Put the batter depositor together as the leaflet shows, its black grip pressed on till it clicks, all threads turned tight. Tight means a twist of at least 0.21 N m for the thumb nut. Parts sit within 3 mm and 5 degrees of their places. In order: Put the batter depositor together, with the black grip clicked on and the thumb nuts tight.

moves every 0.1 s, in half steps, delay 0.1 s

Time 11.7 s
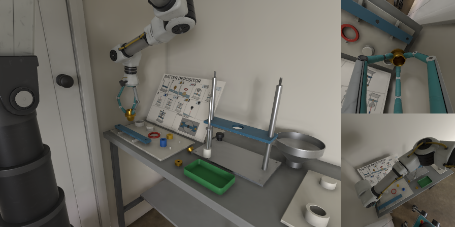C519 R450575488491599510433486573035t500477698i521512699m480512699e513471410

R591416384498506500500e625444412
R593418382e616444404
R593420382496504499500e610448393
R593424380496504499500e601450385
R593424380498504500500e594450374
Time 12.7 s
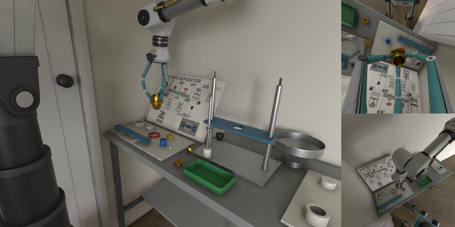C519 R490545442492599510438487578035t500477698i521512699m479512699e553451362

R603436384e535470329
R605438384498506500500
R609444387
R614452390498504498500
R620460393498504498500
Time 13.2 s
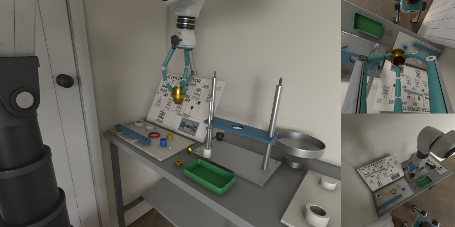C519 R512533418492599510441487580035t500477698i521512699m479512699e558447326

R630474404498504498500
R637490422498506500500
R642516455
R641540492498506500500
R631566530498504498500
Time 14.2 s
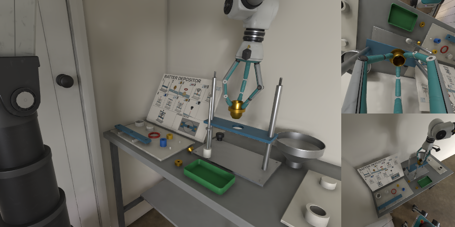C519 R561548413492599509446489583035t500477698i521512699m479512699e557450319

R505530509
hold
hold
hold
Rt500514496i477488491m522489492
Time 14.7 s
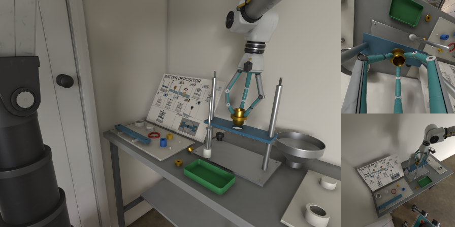C519 R562554415493599509446489583035t500477698i521512699m479512699e557451322

hold
R498502500
R500516502
R499530504498500500500
R497540504
R496536501
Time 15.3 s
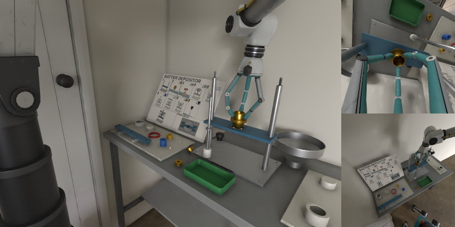C519 R563558416493599508446489583035t500477698i521512699m480512699e557452324

R496526499
R496514497
hold
hold
hold
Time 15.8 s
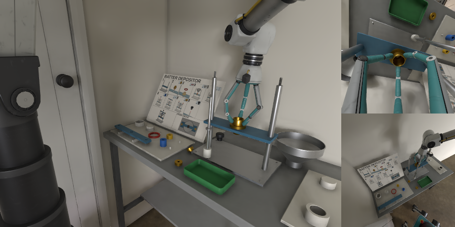C519 R563562416493599508446490583035t500477698i521512699m480512699e557453326

R496498499t500510497i482491494m517491494
Rt500503499i494497498m506497498
R496496499t500499500i501500500m499500500
Rt500499500i501501500m499501500
Rt500499500i501501500m499501500
Rt500498500i502502500m498502500
Rt500495500i505503500m495504500
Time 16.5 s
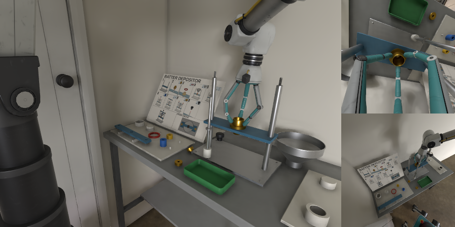C519 R563562416494599508446490583040t500474698i524513699m477513699e557453326

Rt500488500i509506500m490506500
Rt500485501i512507501m487507501
hold
Ri505503500
Rt500498500m498501500
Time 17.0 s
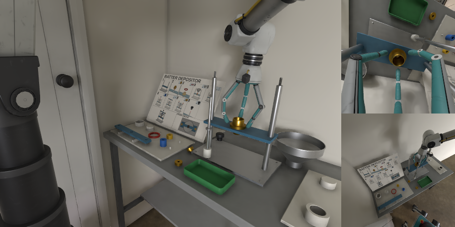C519 R563562416494599508446490583072t500457699i537521699m463521700e557453326

R498496500i501501500
R498488500
R496476497
R489448494
R478422488
R453396476
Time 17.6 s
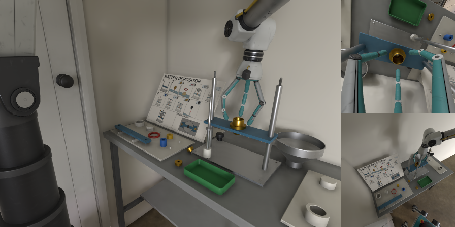C519 R562556415494599508446490583074t500457699i538522700m463522700e557452323

R425382463498500500500
R398382458496500497500
R378392463
R362418491494500497500e502484500
R351448519
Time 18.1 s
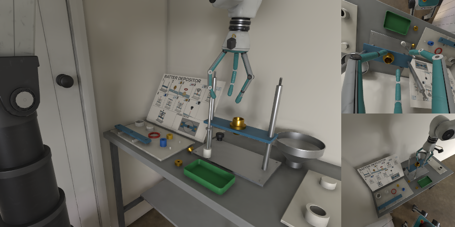C519 R543535409495600508446491584074t500457699i538522700m462522700e556449314

R350484549494500499500
R354514571
R366542585496500499500e505498651
R374562594e495502661
R388580597498500498500
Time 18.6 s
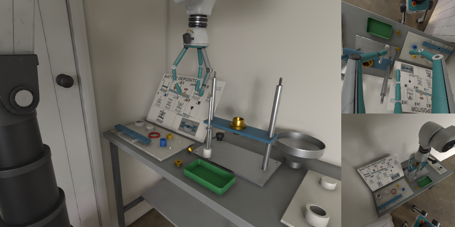C519 R515538422497600504446495584074t500457699i538522700m462522700e557448340

R398592598498500498500
R406600598498500498500
R413606597498500498500
R416612597
R421614596498500498500
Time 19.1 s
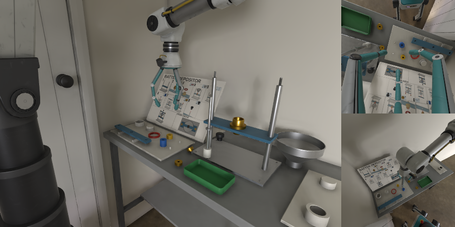C519 R496558442499600501446498584074t500457699i538522700m462522700e549456372

R423618594e423568617
R427616593
R436606578500500498500
R449592562
R465572541
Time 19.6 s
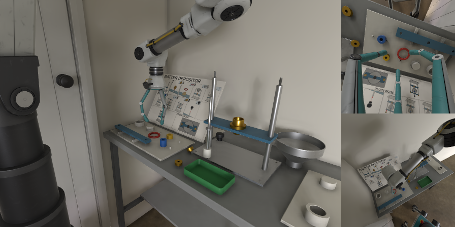C519 R482581460500600499446501584074t500457699i538522700m462522700e533470393

R480556525
R490534510
hold
hold
hold
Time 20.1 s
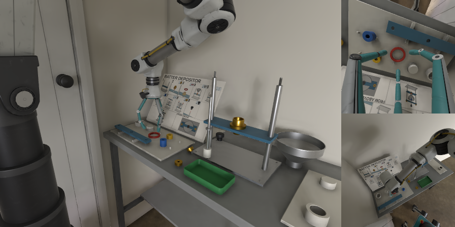C519 R480589463500600500446500584074t500457699i538522700m462522700e528475396

hold
hold
hold
R500498500
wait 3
R499518496
R499538494
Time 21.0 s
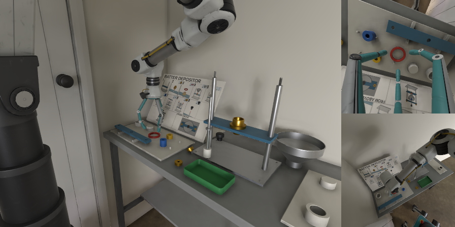C519 R480589463500600500446500584074t500457699i538522700m462522700e528475396

R499550494e485526506
R498546498
R498530500
R498516498
hold
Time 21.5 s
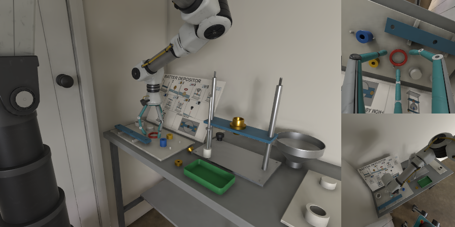C519 R481597463500600500446500584074t500457699i538522700m462522700e526479397

hold
hold
Rt500503500i497499500m503499500
Rt500508500i493496500m507496500
Rt500512500i490494500m511494500
Rt500506500i495497500m505497500
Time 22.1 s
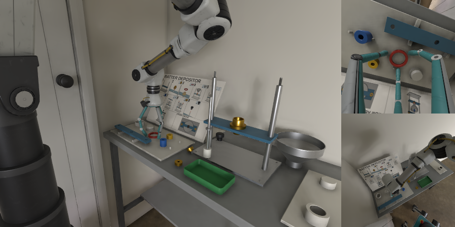C519 R481598463500600500446500584060t500464699i531518700m469518700e526479397

Rt500505499i494496498m506496498
Rt500508498i489493497m511493497
Rt500512497i485491496m515491496
Rt500511498i486492497m514492497
hold
